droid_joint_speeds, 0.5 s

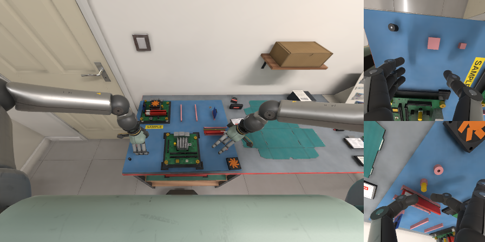R joints 93 61 -121 118 -48 -15 5, 462 -260 54, 19 17 -97, -71 70 -1, 22, tips 0 -21 129, 23 102 129, 0 19 130, -23 103 129. L joints 96 45 -123 119 -60 -9 -19, 422 211 58, 0 -5 -100, 100 2 0, 82, tips 0 51 145, 23 -49 146, 0 -49 146, -23 -49 146. Torso joints 775. Base. Head 0 54. Camera 128 -1 692, 58 0 -81, 0 -100 0

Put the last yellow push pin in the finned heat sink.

[-0.12, -0.06, -0.04, -0.10, 0.12, -0.02, -0.07, 0.82, 0.000, 0.000, 0.000, 0.000, 0.000, 0.000, 0.000, 0.000, 0.000, 0.000, 0.000, 0.000, -0.01, 0.00, 0.00, -0.01, 0.01, -0.01, -0.01, 0.35, 0.000, 0.000, 0.000, 0.000, 0.000, 0.000, 0.000, 0.000, 0.000, 0.000, 0.000, 0.000, 0.006, 0.000, 0.000, 0.000, 0.00, 0.00]
